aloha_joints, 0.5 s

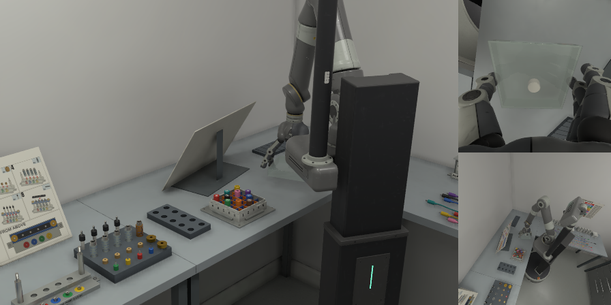R joints -7 24 1 143 -3 15 -49, 384 52 82, 2 1 -100, 61 80 2, 135, tips 0 -82 176, 30 96 176, 0 77 178, -30 97 175. Torso joints 857. Camera -1583 871 976, 89 -26 -37, -28 -96 1
[-0.128, 0.416, 0.021, 2.489, -0.048, 0.254, -0.851, 0.89, 0.000, -0.082, 0.176, 0.030, 0.096, 0.176, 0.000, 0.077, 0.178, -0.030, 0.097, 0.175, 0.857]

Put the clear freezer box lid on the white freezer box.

[-0.515, 0.333, -0.041, 2.523, -0.010, 0.312, -0.450, 0.79, 0.000, -0.071, 0.178, 0.030, 0.096, 0.176, 0.000, 0.060, 0.181, -0.030, 0.094, 0.176, 0.857]
